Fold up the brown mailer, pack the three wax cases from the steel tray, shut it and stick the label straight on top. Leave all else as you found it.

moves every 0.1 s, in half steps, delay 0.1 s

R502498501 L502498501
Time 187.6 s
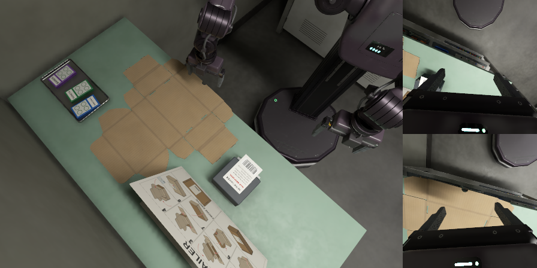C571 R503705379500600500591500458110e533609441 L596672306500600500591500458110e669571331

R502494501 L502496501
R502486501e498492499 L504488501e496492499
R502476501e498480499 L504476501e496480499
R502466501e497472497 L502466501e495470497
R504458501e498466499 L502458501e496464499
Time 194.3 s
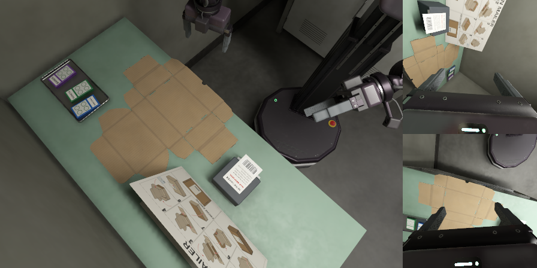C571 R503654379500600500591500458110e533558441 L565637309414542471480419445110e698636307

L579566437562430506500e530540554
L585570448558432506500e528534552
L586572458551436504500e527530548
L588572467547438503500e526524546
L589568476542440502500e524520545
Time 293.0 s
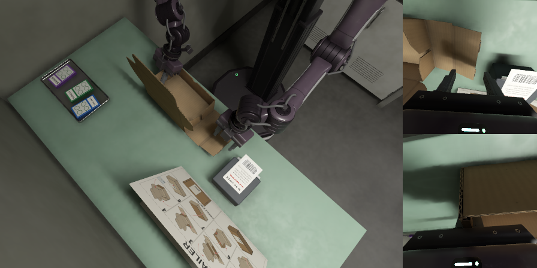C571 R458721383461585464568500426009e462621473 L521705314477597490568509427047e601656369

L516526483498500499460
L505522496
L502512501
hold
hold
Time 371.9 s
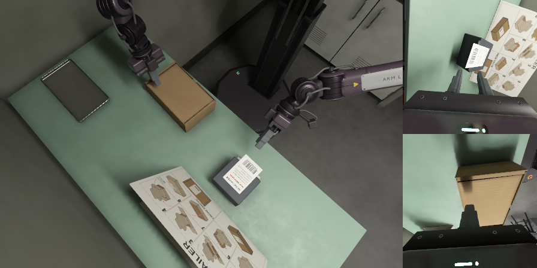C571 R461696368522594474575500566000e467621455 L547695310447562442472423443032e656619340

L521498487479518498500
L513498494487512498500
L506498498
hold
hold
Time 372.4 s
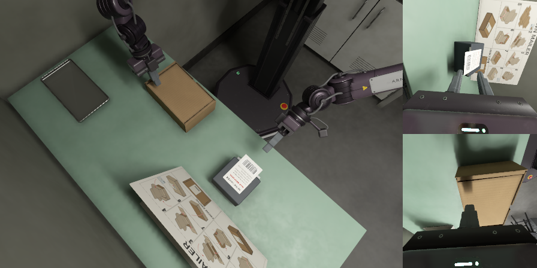C571 R461696368522594474575500566000e467621455 L552695306439553441462415463032e659616341

hold
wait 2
R499498504 L499498504
hold
L499500504
hold
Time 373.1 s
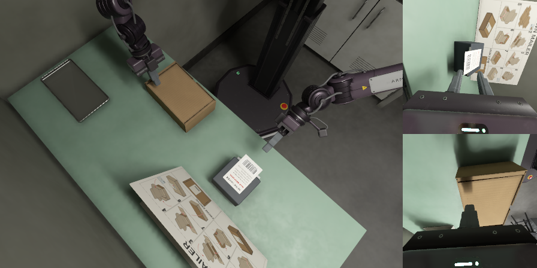C571 R461696368522594474575500566000e467621455 L552695307439553441462415463032e659616341

hold
L497508497495500506500
L493520492488500510500
L486532488484500515500
L482538482481498520500
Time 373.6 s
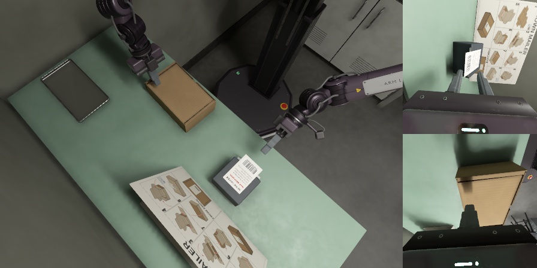C571 R461696368522594474575500566000e467621455 L550699304436544437468410469032e655623343

L479532477482498518500
L474518476489500512500
L474508474493500506500
L476502476497500503500
L486500488
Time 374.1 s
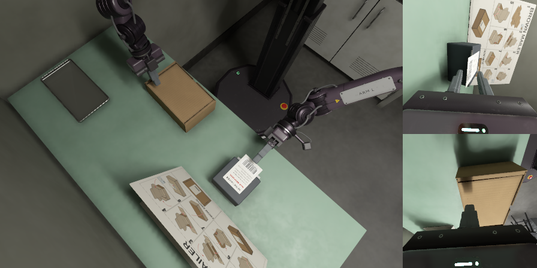C571 R461696368522594474575500566000e467621455 L543705297432531433478405478032e646633346

hold
hold
L502498501500500500468
hold
hold
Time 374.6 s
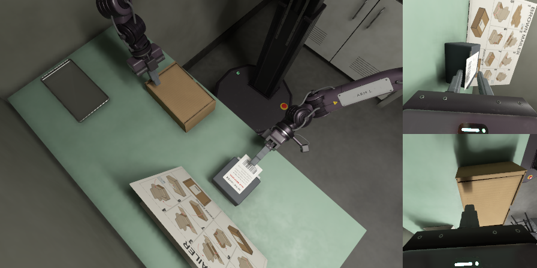C571 R461696368522594474575500566000e467621455 L542705297432531433478405478032e646633346

hold
hold
hold
hold
hold
L504488505
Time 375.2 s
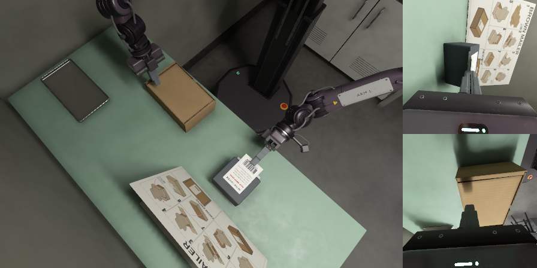C571 R461696368522594474575500566000e467621455 L542704297432530433479405479000e646633346

L506472507
L512456513
L513444517
L511444524
L503448532e516476489
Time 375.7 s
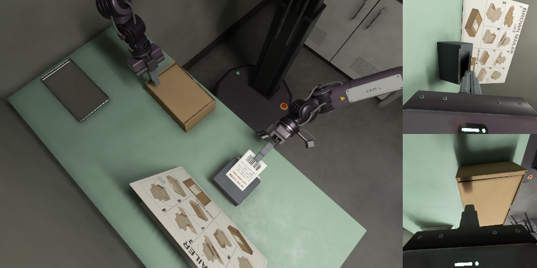C571 R461696368522594474575501566000e467621455 L545694299433531433478405478000e653627344

L481462547
L457482561
L441494570498502501500
L438498571
L438498573
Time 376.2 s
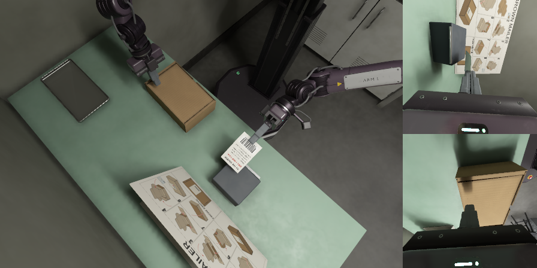C571 R461696368522594474575500566000e467621455 L535688314432531433478405479000e647634346

L438498573
L438498571e439546526
L438500571500502500500e435542528
L438500571e435540534
L438498573
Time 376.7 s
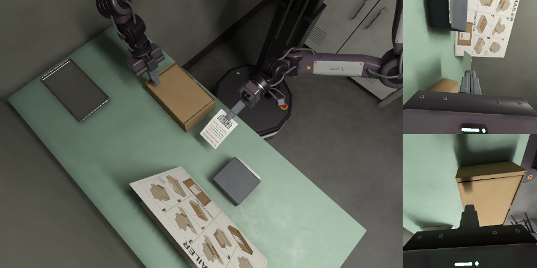C571 R460696368522594474575500566000e467621455 L517688334431531434478405479000e630647355

L438498573
L438500573500502500500
L438498573
L439498570e431516548
L439500570501502502500e429510548
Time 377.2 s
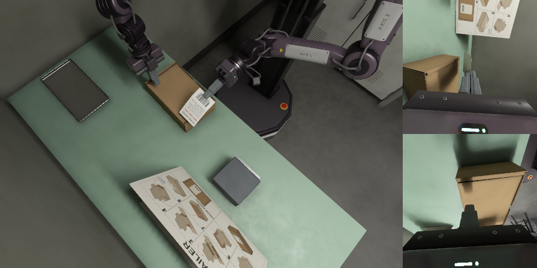C571 R460696368522594474575500566000e467621455 L499688354431531435477405479000e611654369

L439498568e432506552
L446502564
L456510557
L478530538
L497544518
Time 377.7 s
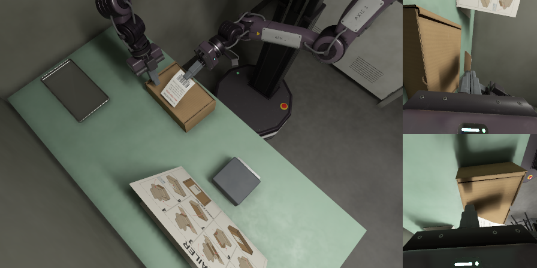C571 R460697368522594474575500566000e467621455 L484690371430530435478405479000e597655383

L508544506
L510538505
L511532507
L508526506
L505514503
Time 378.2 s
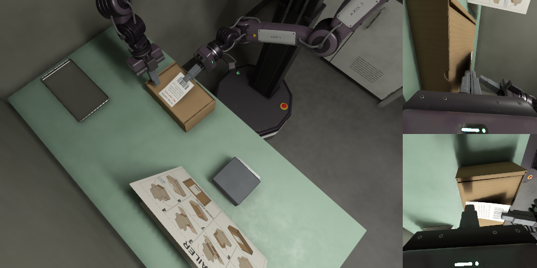C571 R460696368522594474575500566000e467621455 L485701373430530435478405479000e596656387

hold
hold
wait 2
L504498499
L506498498
hold
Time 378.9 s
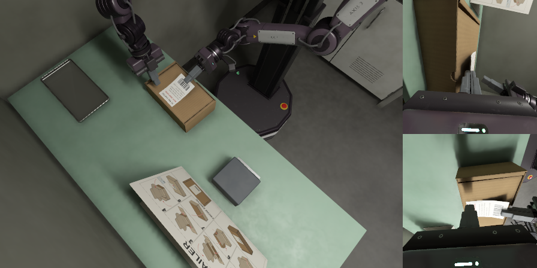C571 R460696368522594474575500566000e467621455 L485702373430530435478405479000e596656387

hold
hold
R512504492
R520512484502498499500 L504498499500500500500
R528520475502496499500
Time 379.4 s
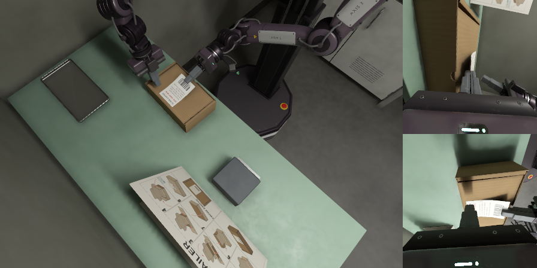C571 R462698366523594475574500567000e468621453 L485702373430530435478405479000e597656387

R531524470500496500500 L502498499500500500513
R525524478
R514522490
R508522498
R506520498
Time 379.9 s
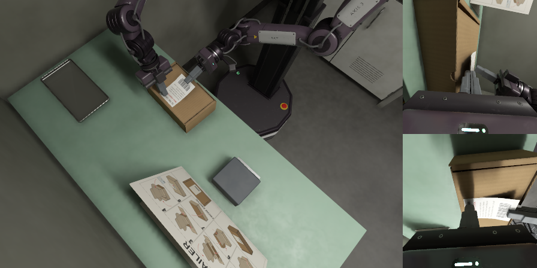C571 R467705361524594475573500568000e471624448 L485702373430531435477405479007e597656387

hold
hold
hold
hold
hold
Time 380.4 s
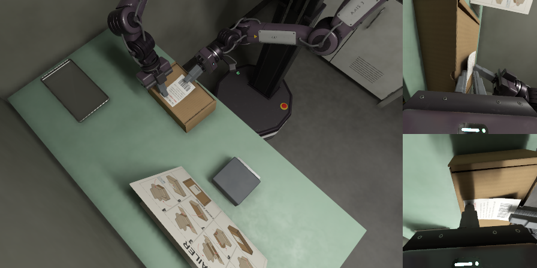C571 R467705361523594475573500568000e471624447 L485702373430530435478405479013e596656387

hold
L513496509
L527496521
L541498534
L545504541502500499500e521506508
L534532532505500494500
